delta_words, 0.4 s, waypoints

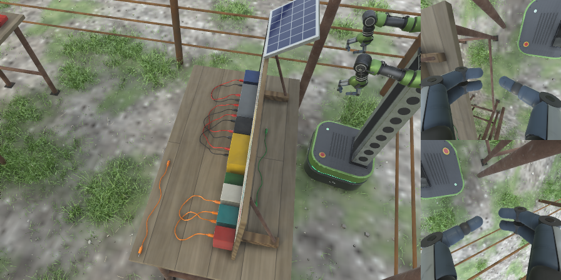R 904 1265 1537, -35 93 8, -87 -36 35, 24, tips 0 -21 129, 12 20 130, -12 20 130. L 767 1266 1182, -31 93 18, 87 36 -33, 25, tips 0 22 129, 12 -20 131, -12 -21 130. Base. Camera 2248, 0 83 56, 100 0 0

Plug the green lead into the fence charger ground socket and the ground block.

R right 1 away 1 tipaway 0 open 1t500499500i500500500m500500500 L right 1 away 1 tipaway 0 open 1t500501500i500500500m500499500 B506570419
